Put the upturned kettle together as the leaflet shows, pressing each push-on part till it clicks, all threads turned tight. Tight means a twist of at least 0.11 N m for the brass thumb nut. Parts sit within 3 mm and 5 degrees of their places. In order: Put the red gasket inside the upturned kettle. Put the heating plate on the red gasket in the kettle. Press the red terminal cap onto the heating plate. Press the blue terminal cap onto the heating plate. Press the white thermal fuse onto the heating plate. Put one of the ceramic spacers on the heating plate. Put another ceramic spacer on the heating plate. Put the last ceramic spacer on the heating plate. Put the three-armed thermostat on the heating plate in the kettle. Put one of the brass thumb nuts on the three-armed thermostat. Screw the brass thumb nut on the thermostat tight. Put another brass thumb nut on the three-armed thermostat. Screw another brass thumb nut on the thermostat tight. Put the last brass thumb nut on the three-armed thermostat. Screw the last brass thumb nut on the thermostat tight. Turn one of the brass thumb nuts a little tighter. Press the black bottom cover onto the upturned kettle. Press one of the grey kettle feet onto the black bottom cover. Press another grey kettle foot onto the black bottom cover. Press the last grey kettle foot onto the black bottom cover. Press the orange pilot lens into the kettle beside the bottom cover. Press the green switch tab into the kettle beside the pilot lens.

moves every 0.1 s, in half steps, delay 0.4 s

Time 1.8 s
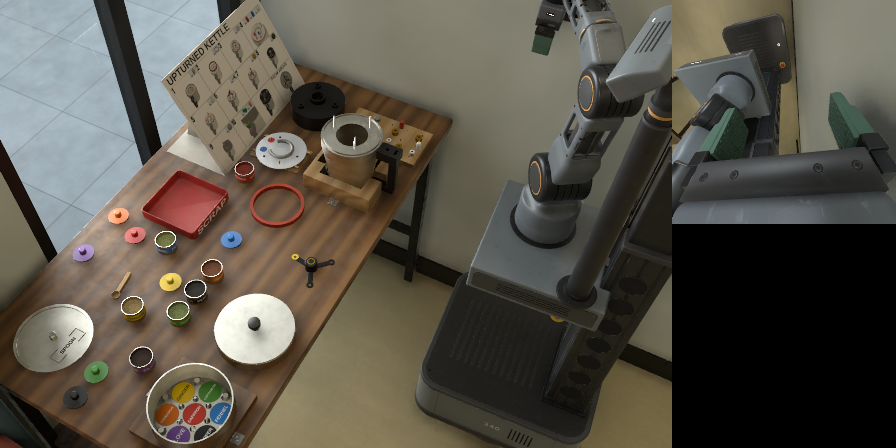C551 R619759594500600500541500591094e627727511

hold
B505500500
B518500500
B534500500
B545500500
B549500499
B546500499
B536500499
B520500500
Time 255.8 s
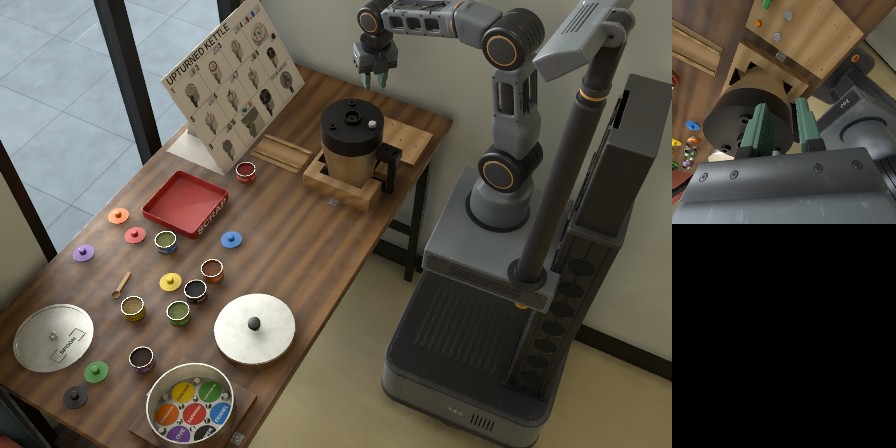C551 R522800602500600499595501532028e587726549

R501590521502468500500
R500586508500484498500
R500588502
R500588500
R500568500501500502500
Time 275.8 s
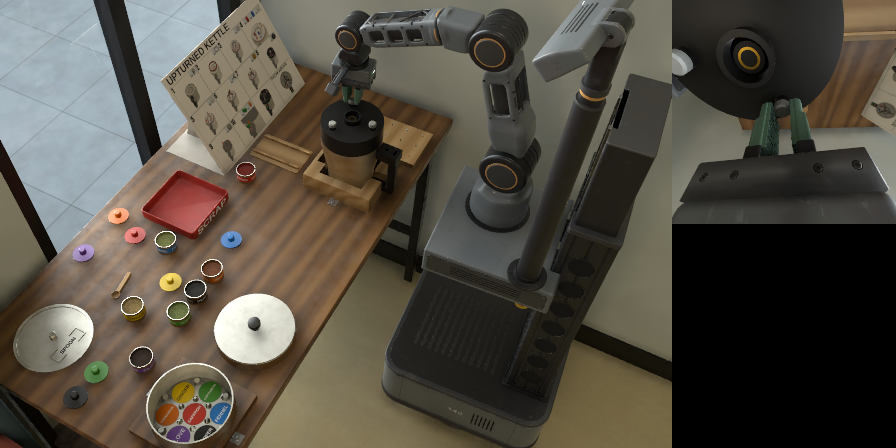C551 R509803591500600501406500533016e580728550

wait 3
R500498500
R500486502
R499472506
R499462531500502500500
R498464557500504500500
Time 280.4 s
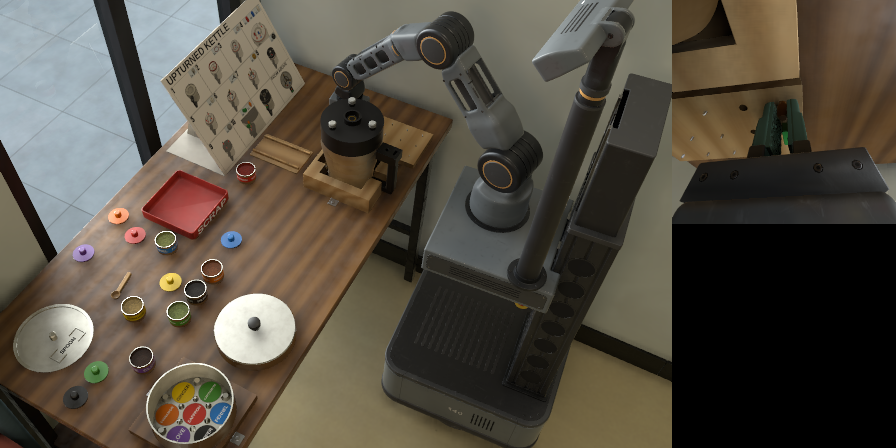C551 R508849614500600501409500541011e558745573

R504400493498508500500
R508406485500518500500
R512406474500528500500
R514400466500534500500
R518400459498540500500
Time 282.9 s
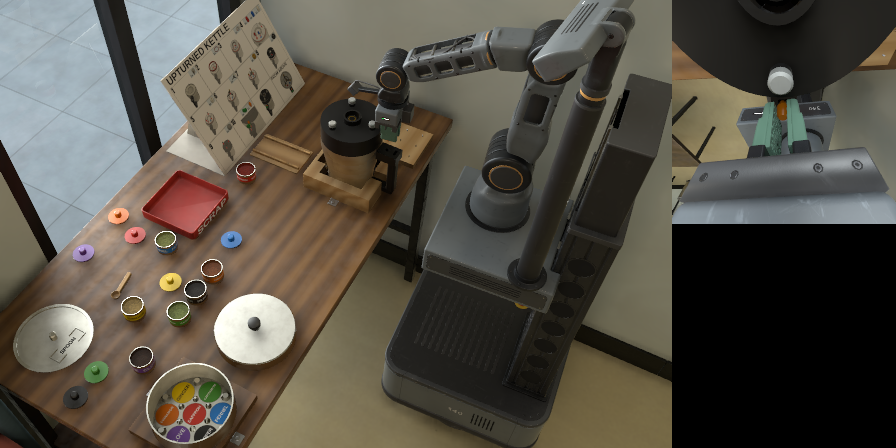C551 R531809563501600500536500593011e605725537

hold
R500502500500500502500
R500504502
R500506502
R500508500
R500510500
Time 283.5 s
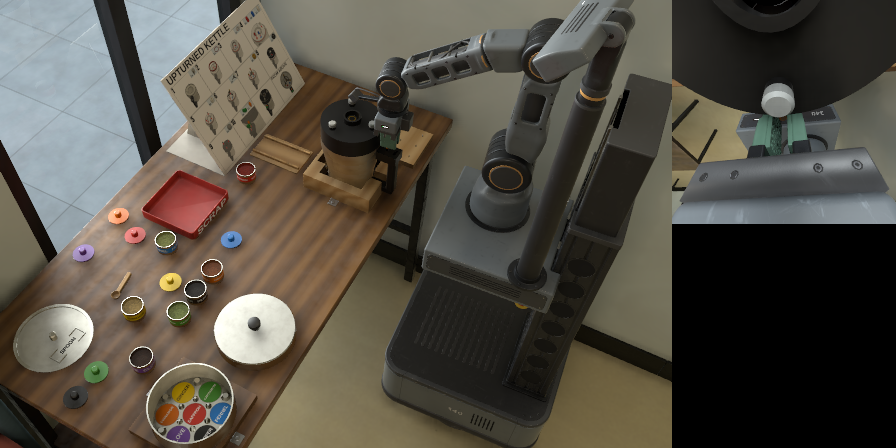C551 R531813563501600500537500593011e603725538

R500510500
R500508500
hold
hold
hold
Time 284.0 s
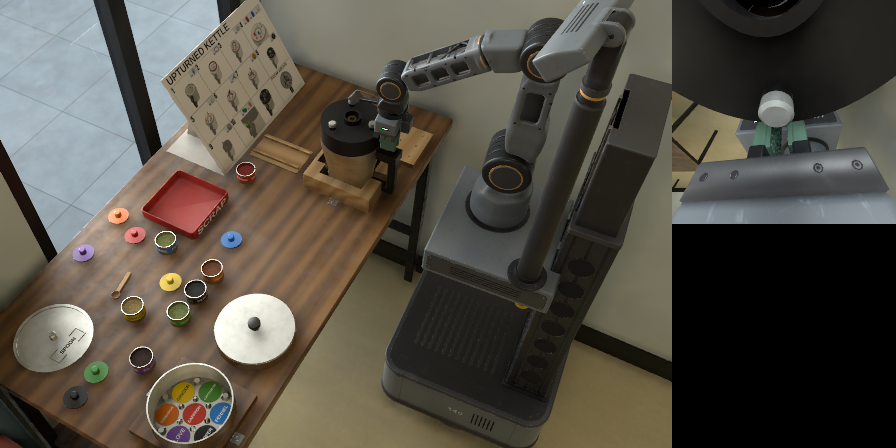C551 R531815563500600499537501593011e602725539

R500504500
R500510500
R500514500
R500514500
R500518500
R500522500
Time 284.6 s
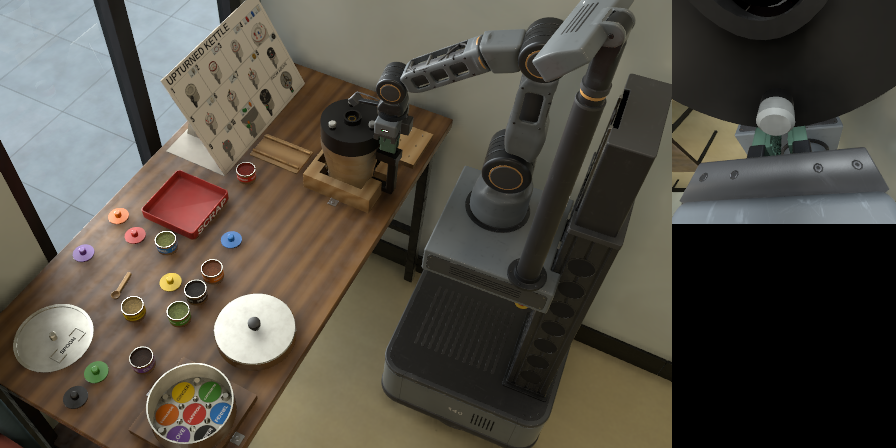C551 R531816563500600499537501593011e602725539

hold
R498518501
R498508501
R500500500500500498500
R500496500
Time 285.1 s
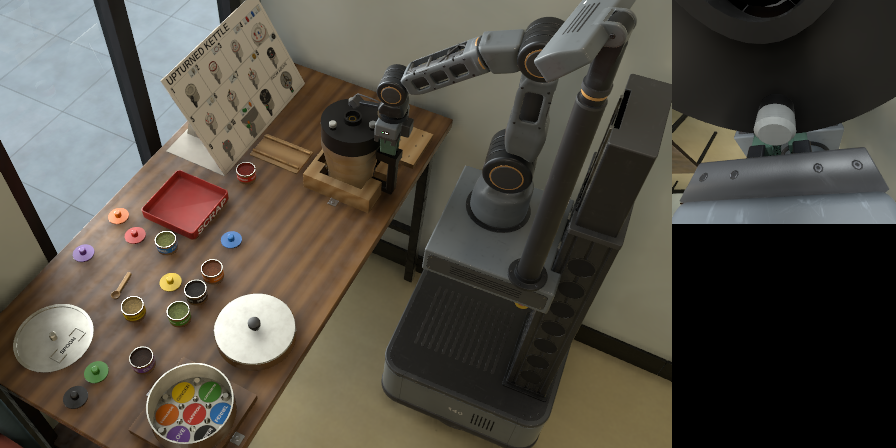C551 R531818563499600500537500593011e601725539

R500492500
hold
hold
hold
R500498500
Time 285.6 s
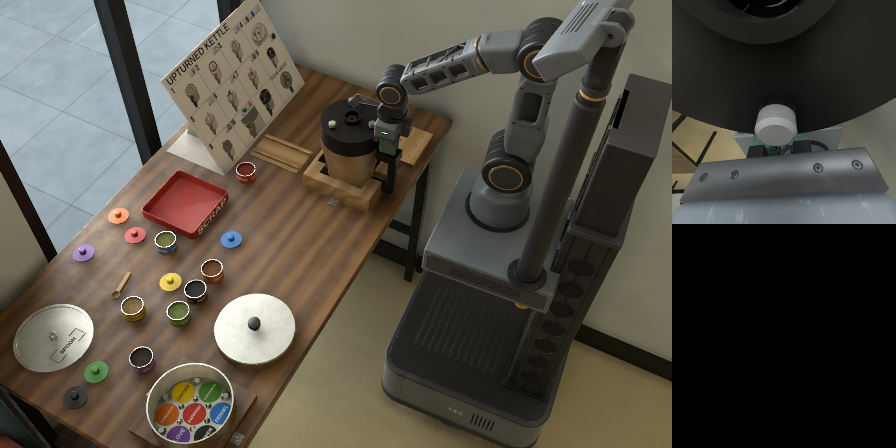C551 R531818563500600500537500593011e601725539

R500500500500500500510
R500500500500500500508
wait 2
R500500500
hold
R500498500
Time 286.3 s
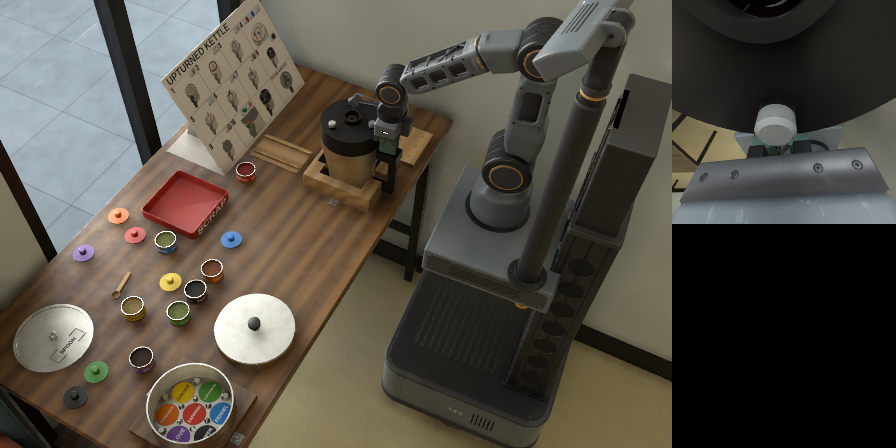C551 R531817563500600500537500593012e601725539

R500484500
R500462500
R500434502
R498412508500500500521
R494408525500502500500
R487418546
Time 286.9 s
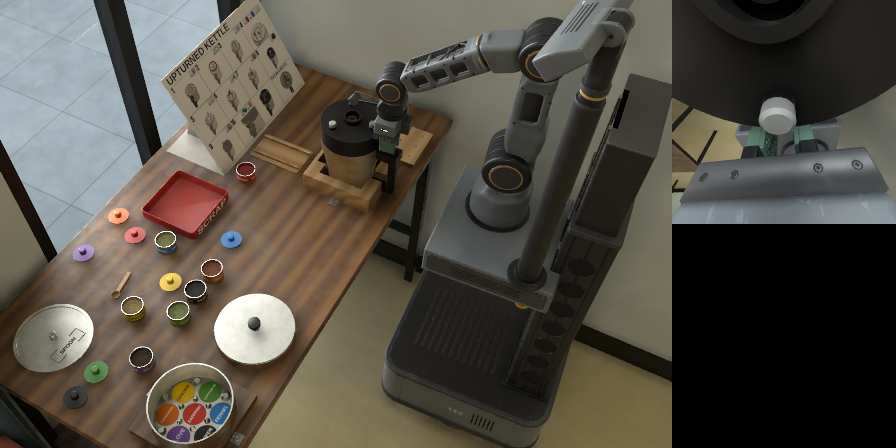C551 R531815563500600500537500593019e602725539

R479442571500504500500
R473466588
R471492596500504500500
R471510596500504498500
R471526594500504498500
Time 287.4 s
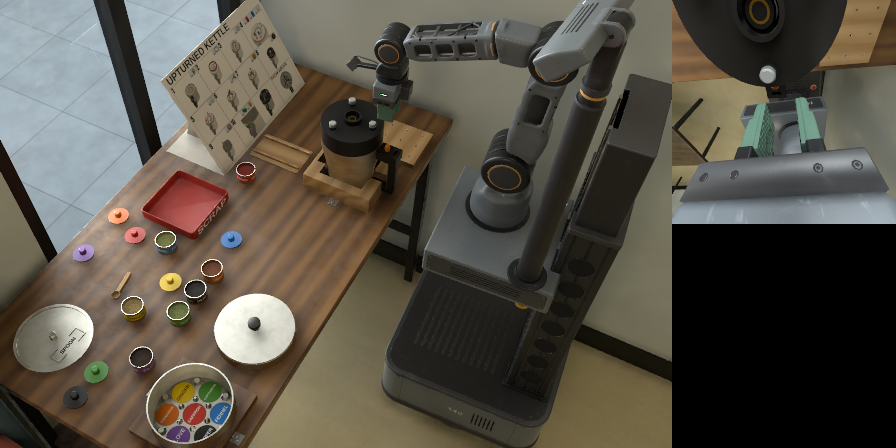C551 R529792570500600500538500593033e606725537

R472540592502504500500
R475552587502504500500
R476562581502504500500
R476572574502504500500
R480580565500504500500
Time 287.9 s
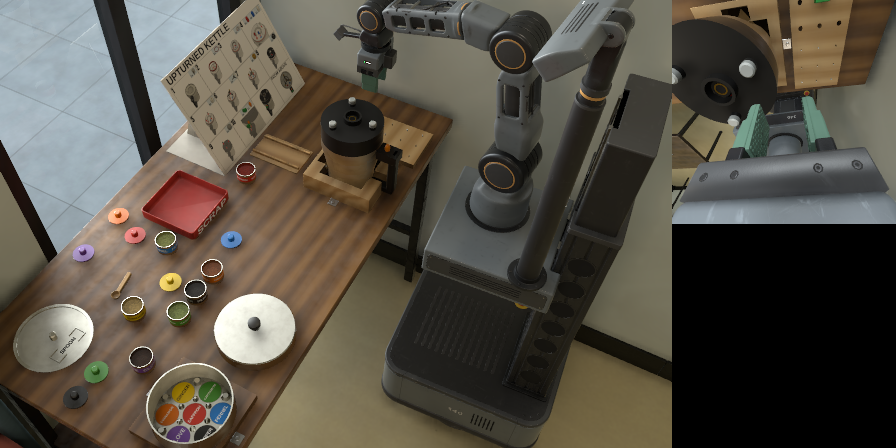C551 R521793596500600499542501591040e590725546

R482588555500504500500
R485592546502504500500
R490598535502504500500
R492600525
R497596514
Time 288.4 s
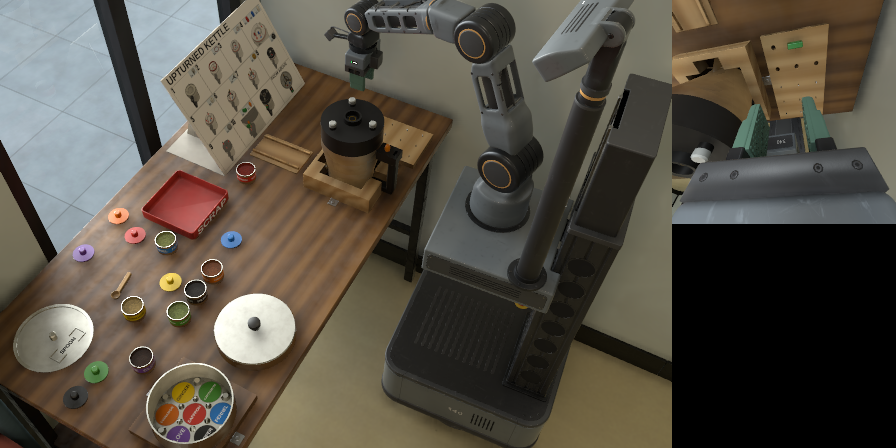C551 R515812616501600499545500589040e575731561

R499586506500502502500
R500564502
R500540500
R500518498
hold
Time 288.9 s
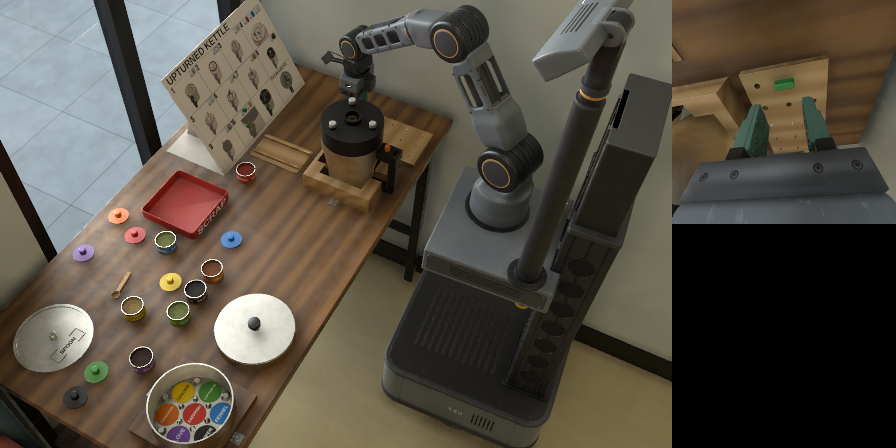C551 R513838623501600500547500588040e565740572

hold
R500512502502500499500
R500524502
R500528500502500500500
R500526500
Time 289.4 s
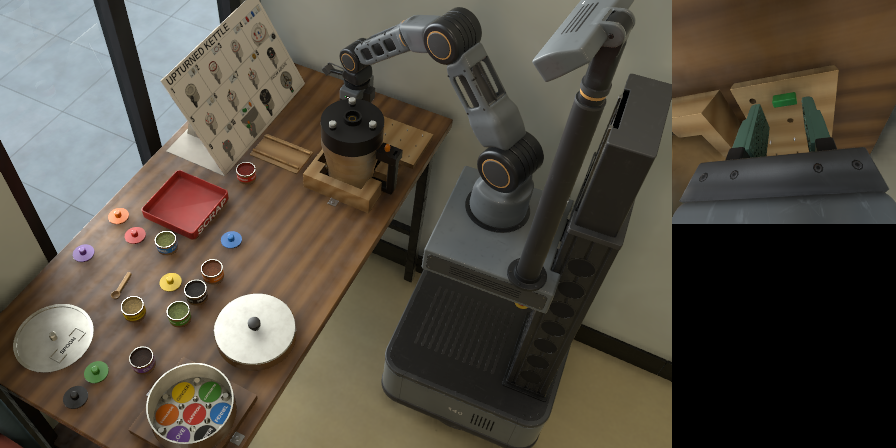C551 R513845623500600499548501588040e562744575

R500520500
R500514500
hold
hold
R500500500500500500460
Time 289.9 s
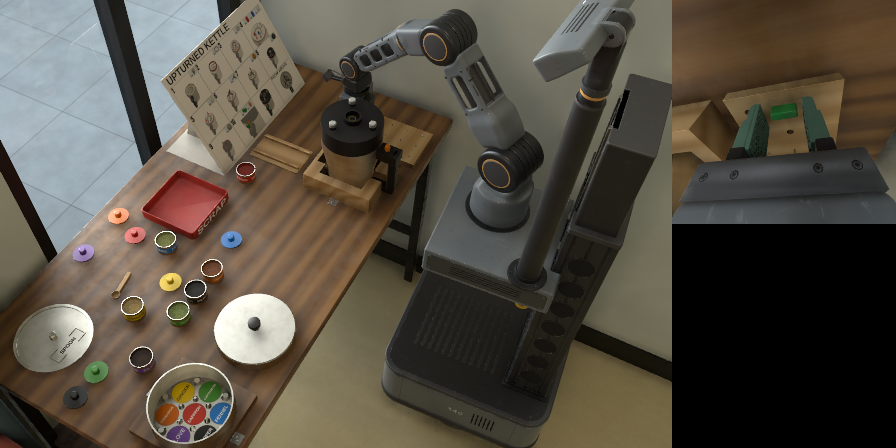C551 R513851623500600501548499588040e560746577

hold
hold
hold
hold
hold
hold
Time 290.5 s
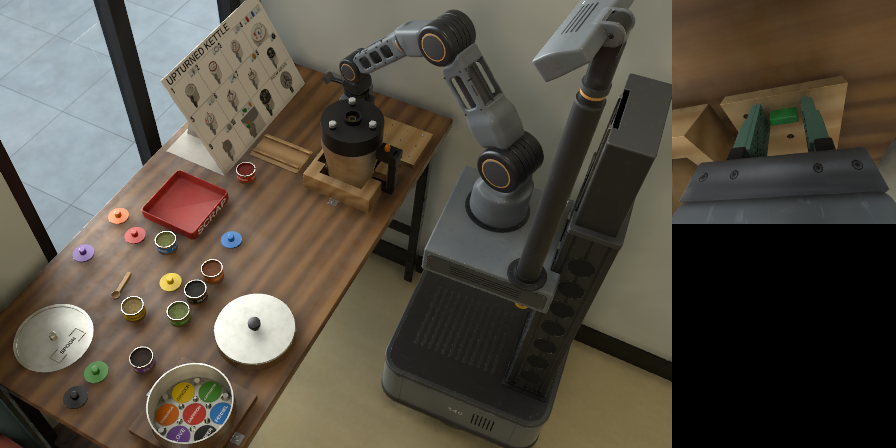C551 R513853623500600501548499588034e559747577

hold
R500482500
R500460500
R500432500
R500410498
R503400495
R504400491
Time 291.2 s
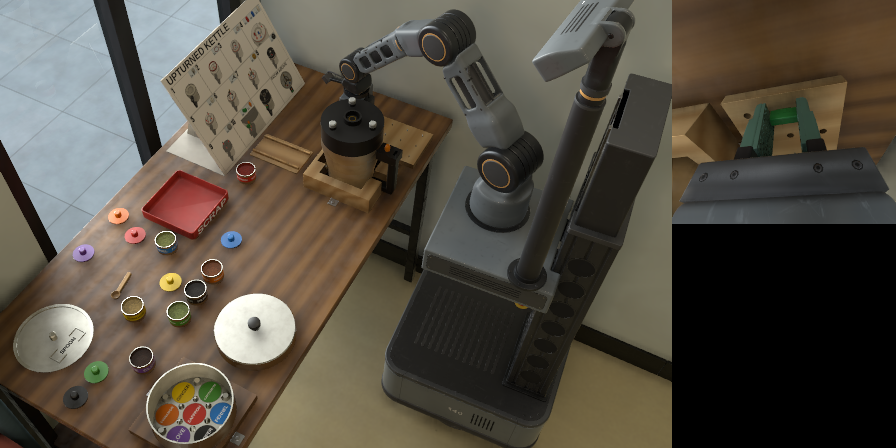C551 R513851623500600501548499588029e560746577

R507402481
R509406469
R515412456
R519418447498500500500
R522426435
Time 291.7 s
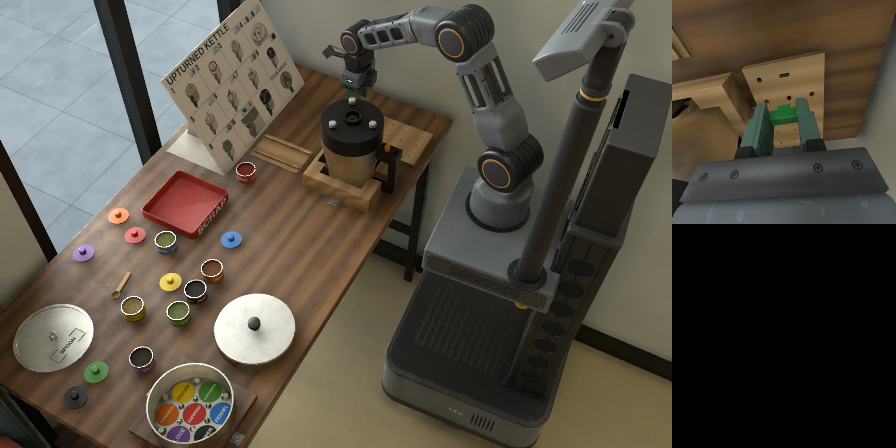C551 R513827622500600501548499588029e568737569

R526436426
R528448418
R529460414498502500500
R530472409
R533484405
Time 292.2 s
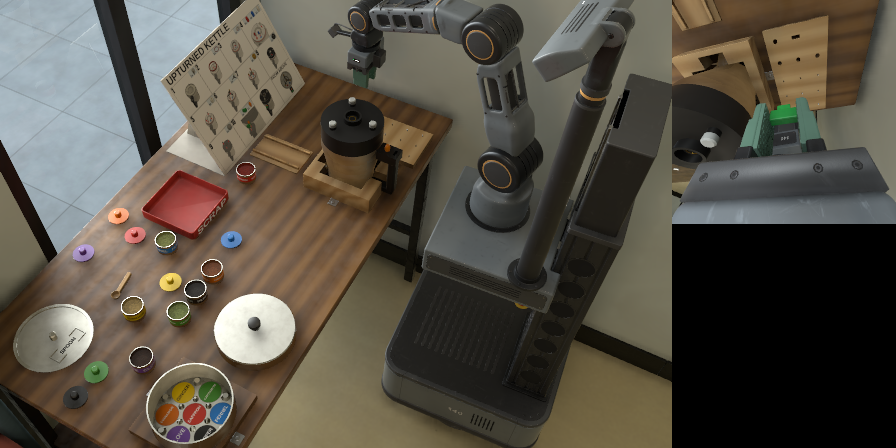C551 R518803609500600501548499588029e580729556

R533498405
R533514407
R529534412
R527552422
R520568441
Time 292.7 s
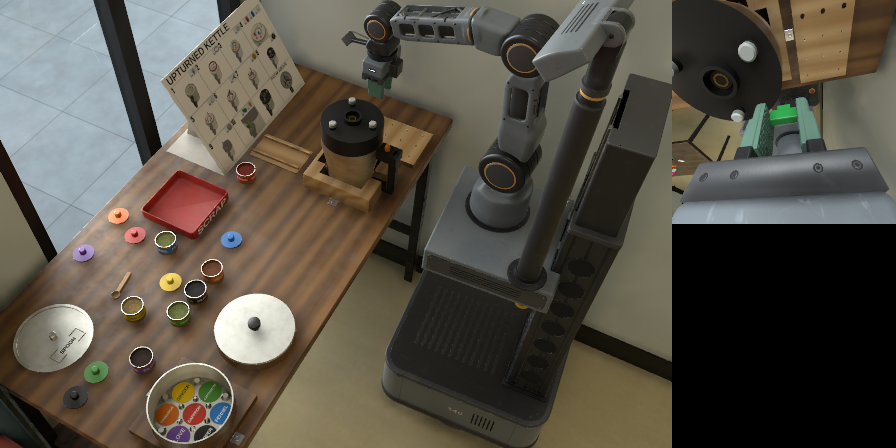C551 R526793585500600501549499587029e597725541

R511574462
R505560481
R501538494
R500516498
R500504500
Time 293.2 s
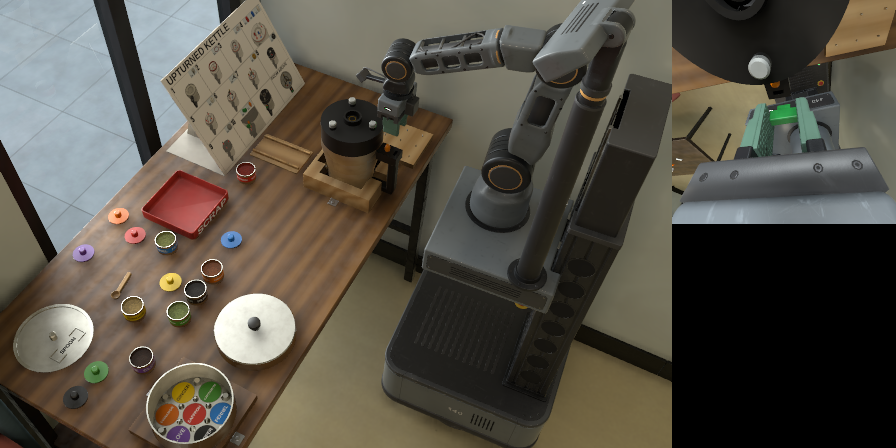C551 R534803563500600501549499587029e610725536

hold
hold
R500504500498500500500
R502506500499502498500
R501506502
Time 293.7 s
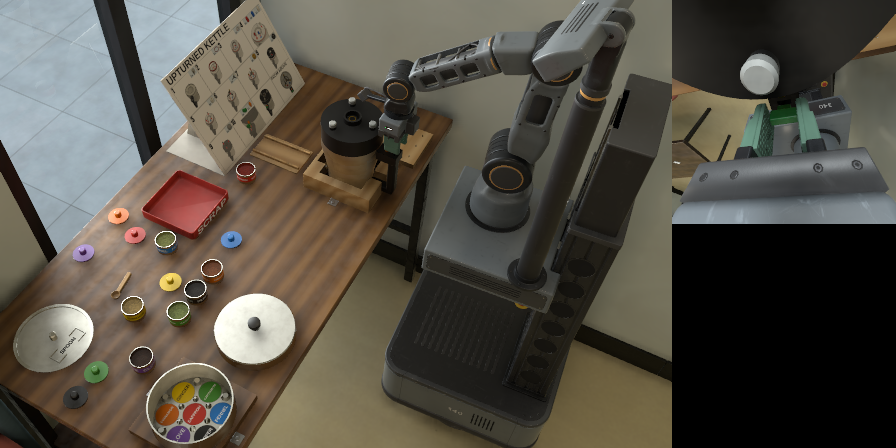C551 R535813561500600500549500587029e607725537

R500508500500500500500
R500510500
R500510500
hold
R500502500
hold
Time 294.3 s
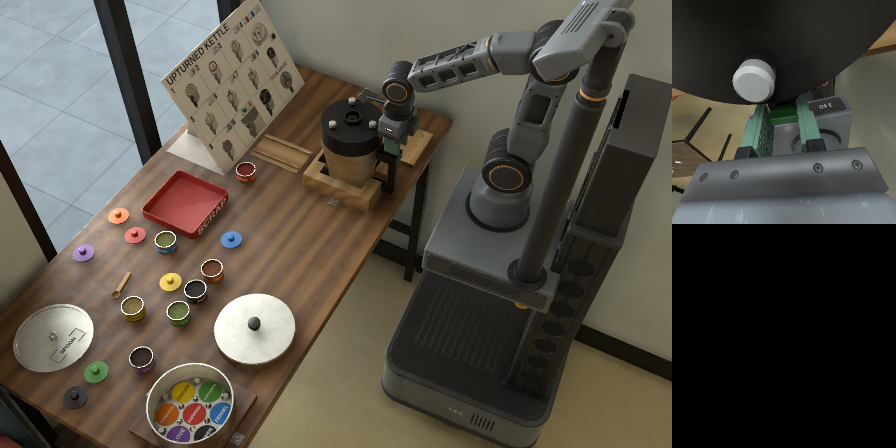C551 R535814561501600499549500587029e606725537

hold
R500504500
R500510500
R500514500
R500514500
R500516502
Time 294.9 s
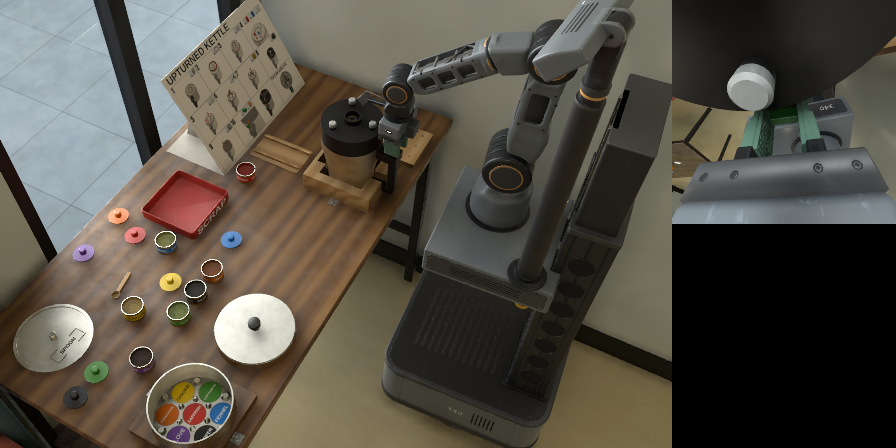C551 R535816561501600499549500587029e606725538

R500520502
R498522501
R498520501
R497510503
R497500503
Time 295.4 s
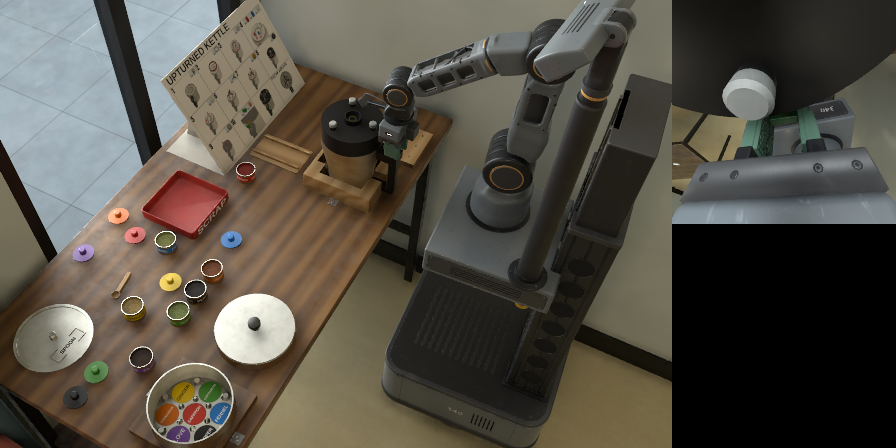C551 R535817561500600500549500587029e604725538

R498496501
R500494502
hold
hold
R500496500
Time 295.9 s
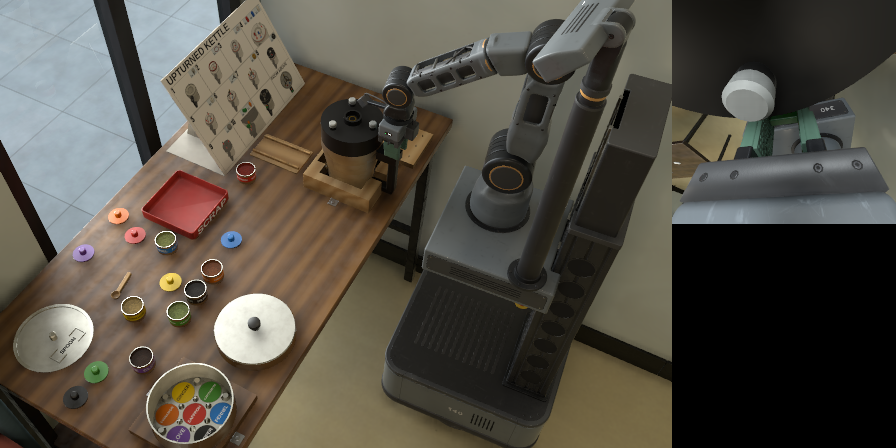C551 R535817561501600499549500587029e605725538

hold
hold
R500500500
R500502500500500500510
R500502500500500500507
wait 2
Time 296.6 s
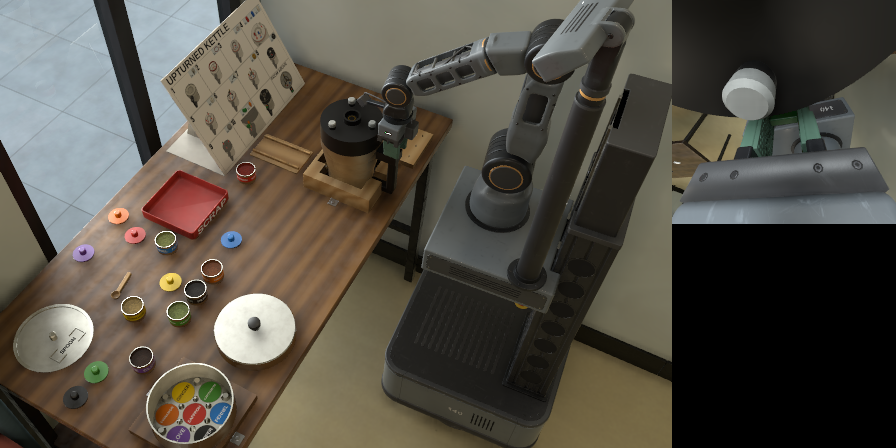C551 R535817561501600499549500587029e605725538

hold
hold
R500496500
R500482500
R500464500500500500540
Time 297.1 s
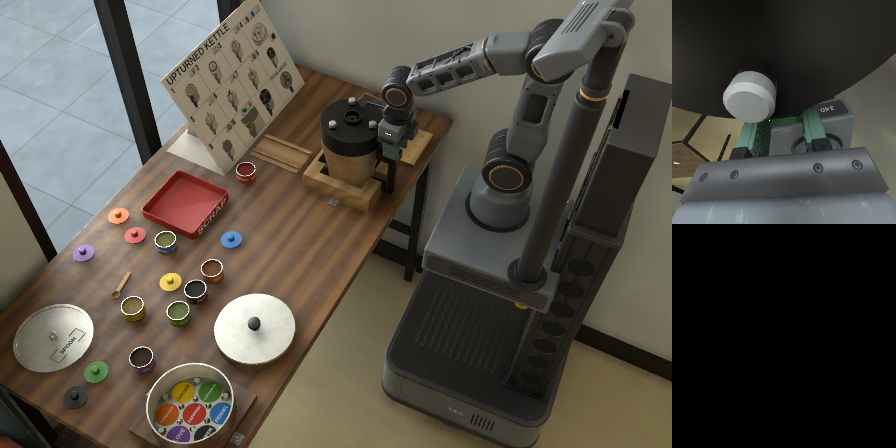C551 R535817561501600499549500587036e604725538

R500436500500500500540
R500416500500500500540
R502410500500500500540
R502418500500500500540
R500440500500500500534
R500464500
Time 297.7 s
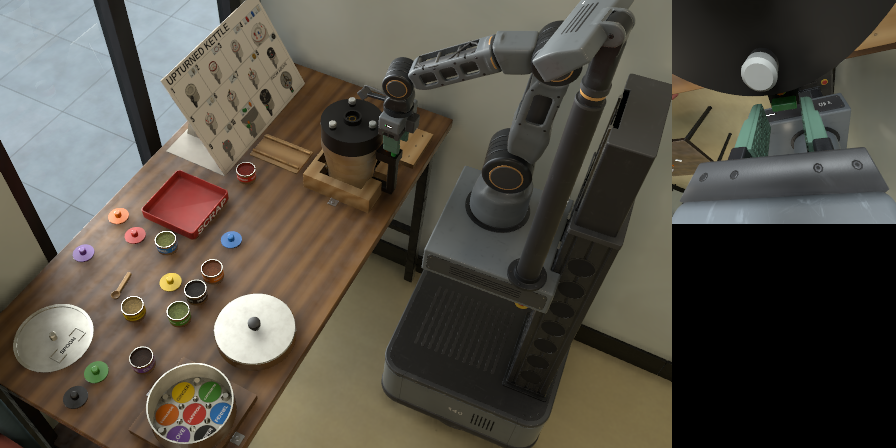C551 R535809561501600499549500587042e609725537

R500484500
hold
hold
hold
hold
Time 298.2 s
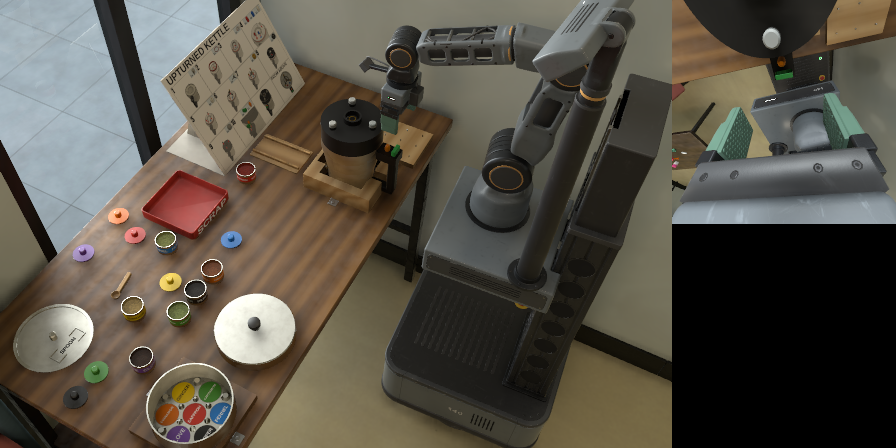C551 R535790561500600499549500587087e615726535

hold
hold
hold
hold
hold
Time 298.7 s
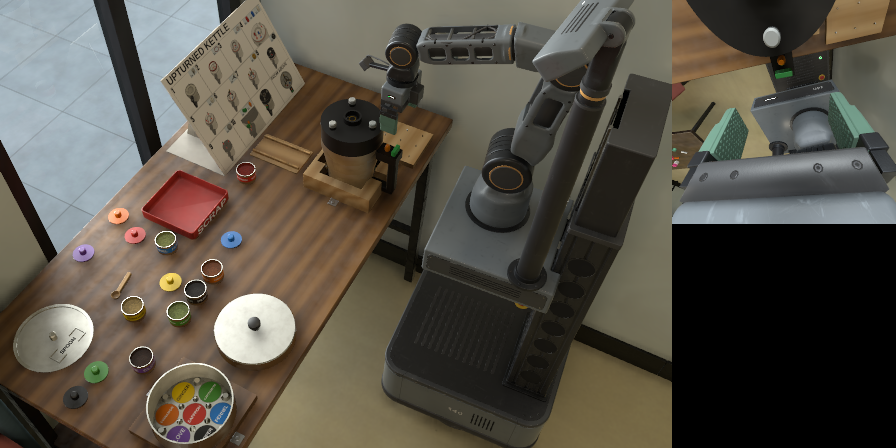C551 R535790561500600499549500587094e615726535

hold
hold
hold
hold
hold
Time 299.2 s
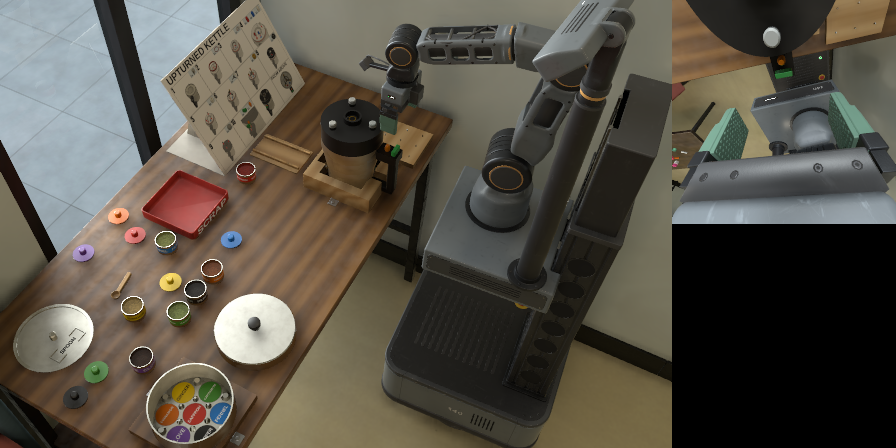C551 R535790561501600499549500587094e615726535

done
